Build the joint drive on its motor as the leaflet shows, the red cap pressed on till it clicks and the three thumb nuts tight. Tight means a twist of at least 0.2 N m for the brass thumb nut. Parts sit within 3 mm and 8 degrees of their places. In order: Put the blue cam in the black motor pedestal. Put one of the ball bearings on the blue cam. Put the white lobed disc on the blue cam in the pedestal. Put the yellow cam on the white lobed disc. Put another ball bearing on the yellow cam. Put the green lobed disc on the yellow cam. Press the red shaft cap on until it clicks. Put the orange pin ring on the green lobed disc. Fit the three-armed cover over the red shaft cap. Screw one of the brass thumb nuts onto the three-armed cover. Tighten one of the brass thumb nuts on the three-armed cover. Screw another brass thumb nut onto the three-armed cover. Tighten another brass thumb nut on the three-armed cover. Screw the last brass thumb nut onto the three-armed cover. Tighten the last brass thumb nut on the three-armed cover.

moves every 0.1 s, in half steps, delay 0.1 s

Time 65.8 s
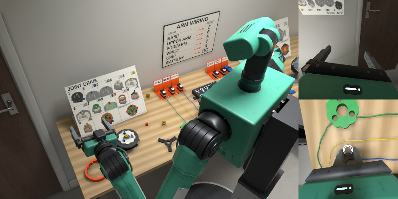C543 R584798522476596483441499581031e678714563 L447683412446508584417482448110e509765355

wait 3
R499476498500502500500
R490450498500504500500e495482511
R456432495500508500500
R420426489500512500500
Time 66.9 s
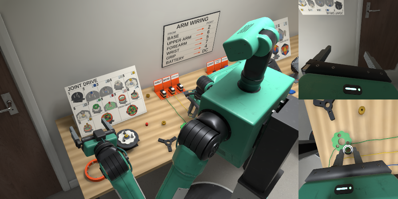C543 R558779512474596487454500589031e652727567 L447683412446508584417482448110e509765355

R392482451500518502500e366552484
R390486453500520502500e366546476
R390486455502522500500
R388484454502520500500
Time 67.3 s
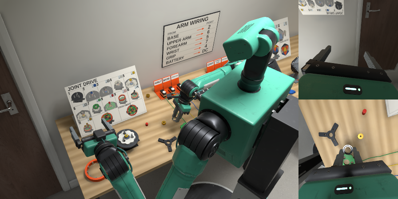C543 R533776502473596491468500595031e622737562 L447683412446508584417482448110e509765355

R388484452500520502500
R388484454500520502500
R388482454501520502500
R388484454501520502500
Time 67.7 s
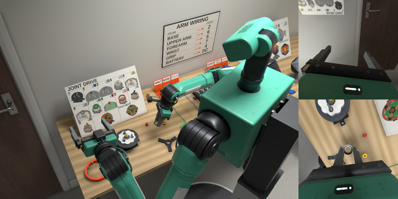C543 R508773491472596496483500599031e594741550 L447683412446508584417482448110e509765355

R389486457500518502500
R391486457500518502500
R396490460501516502500
R410500464501514502500
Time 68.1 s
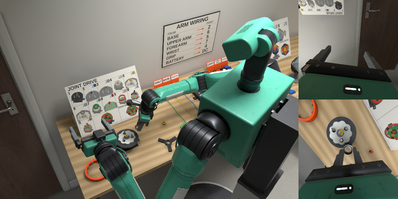C543 R483770481471596500497499600031e572738535 L447683412446508584417482448110e509765355

R438510475500512502500
R466518488499508504500
R488514499
R500504502
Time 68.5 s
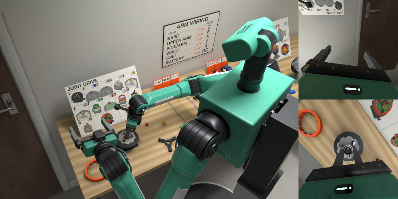C543 R473773477470595501503500600031e566737528 L447683412446508584417482448110e509765355

R501498502500500500500
R502498500
hold
R504502501
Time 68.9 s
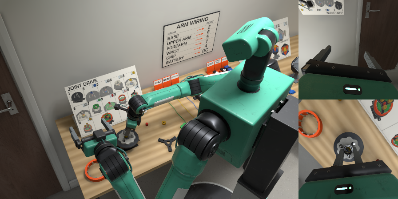C543 R473773477471596501503500600031e566737528 L447683412446507584417482448110e509765355

R504506501
R504508501
R502508500
R502510499
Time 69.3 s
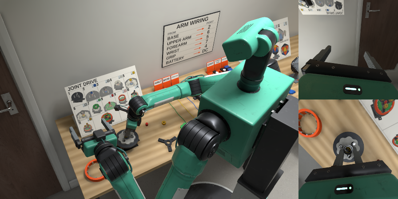C543 R473775478471596501503500600031e566737528 L447683412446507584417482448110e509765355

R502510499
R504508501
R504508501
R502508499
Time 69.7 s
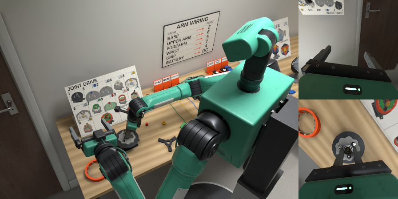C543 R473778478470596501503500600031e567738528 L447683412446508584417482448110e509765355

R502506499
R502506499
R504506501
R504506501
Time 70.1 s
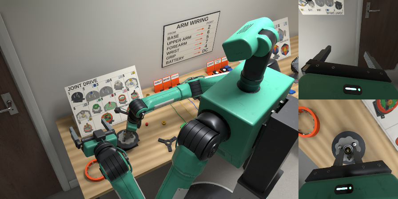C543 R473779478470595502503499600031e567739528 L447683412446507584417482448110e509765355

R502498500500500500500
hold
hold
hold
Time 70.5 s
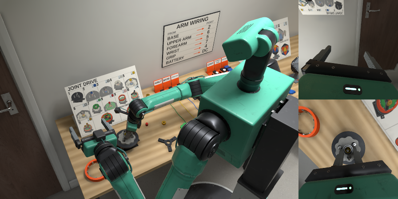C543 R473779478470595502503499600031e567738528 L447683412446508584417482448110e509765355

hold
hold
hold
hold
R504500501
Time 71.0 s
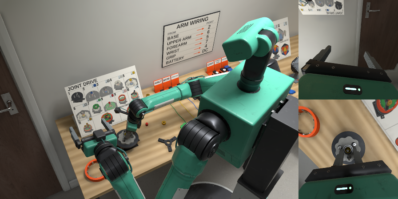C543 R473779478470595502503499600031e567738528 L447683412446507584417482448110e509765355

hold
R504502501
R502504500
R502504500
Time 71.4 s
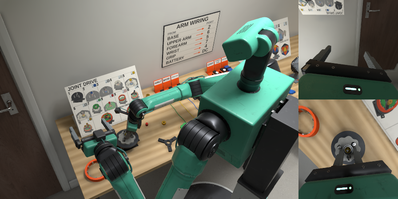C543 R473780478470595502503499600031e567739528 L447683412446508584417482448110e509765355

R502504499
R502506499
R502506499
R502504500
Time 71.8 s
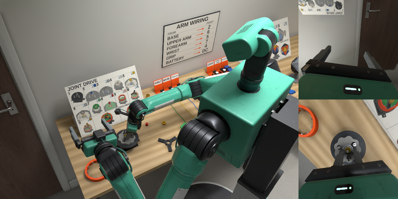C543 R473781478470595502503499600031e567739527 L447683412446507584417482448110e509765355

hold
hold
R502500500500502500511
hold
R502498499500500500500
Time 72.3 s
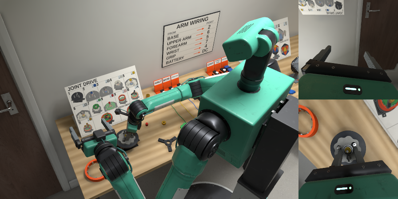C543 R473782478470595501504500600042e567739527 L447683412446508584417482448110e509765355

hold
hold
R502498500
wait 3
R502484500500500500540
R502468500500500500540
R502458499500500500540
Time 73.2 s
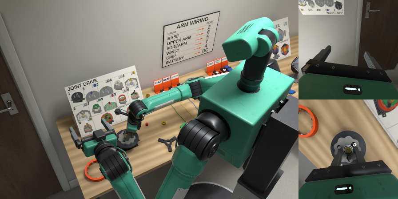C543 R473779478470595501503500600056e567738528 L447683412446508584417482448110e509765355

R508458502500500500540
R531466509500502500525
R561480519
R594492529500504500500
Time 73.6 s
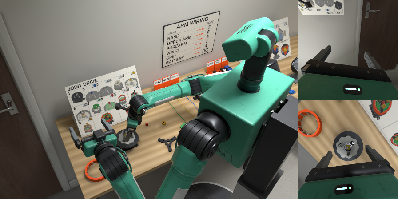C543 R477772479470596502504500600110e570737533 L447683412446507584417482448110e509765355

R617504537500506500500
R626512539500506500500e596532552
R626516539500506498500e604530548
R627518537500506498500
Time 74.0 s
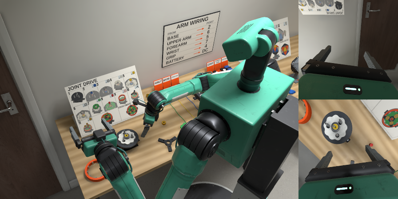C543 R502773487470595503508500600110e590744545 L447683412446507584417482448110e509765355

R627520537500506498500
R628520539499506498500
R628520539498506500500
R626524539500506500500
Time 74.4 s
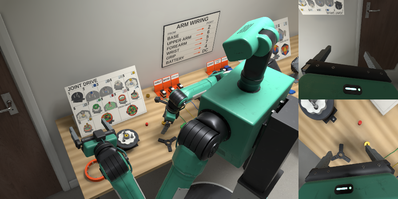C543 R529777495470595504513500599110e617745554 L447683412446507584417482448110e509765355

R623530538500508498500
R609540533
R592550528500504500500
R561552519500506500500
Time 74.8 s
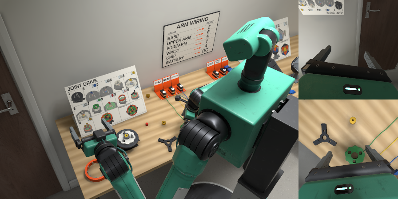C543 R556787504471595505518500598110e645742558 L447683412446507584417482448110e509765355

R531544508
R510524502
R502508500
hold
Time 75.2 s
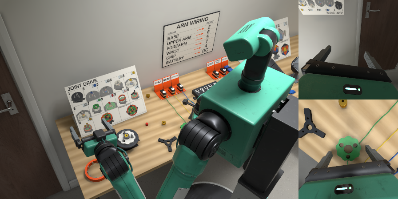C543 R560793505471596506520500598110e651741557 L447683412446508584417482448110e509765355

R502498499
R502500499
R500508500500502500500
R500518500502504500500
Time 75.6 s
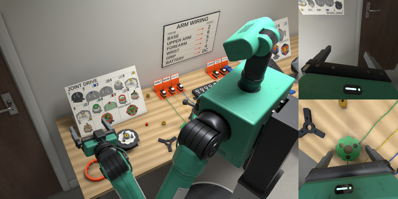C543 R560794505471596506520500598110e651742557 L447683412446507584417482448110e509765355

R500520500
R502518500
R502512499
R502508499
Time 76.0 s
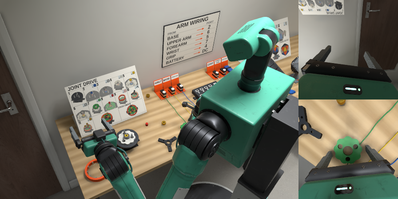C543 R560798505471595507521499598110e651743555 L447683412446508584417482448110e509765355

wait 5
R502500500
hold
hold
R501500502500500500460
R501500502500500500460
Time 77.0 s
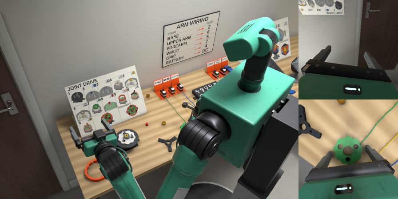C543 R560798505471595507521500598110e652743555 L447683412446507584417482448110e509765355

R502500500500500500460
hold
hold
R500500498500500500460
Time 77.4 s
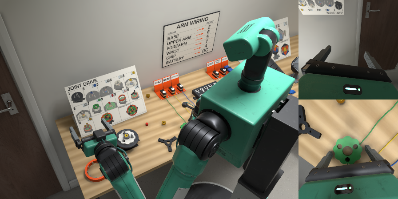C543 R560798505471596507521499598091e652743555 L447683412446507584417482448110e509765355

R502500500500500502490
R502500500500500500490
R502500499500500500490
R500500498
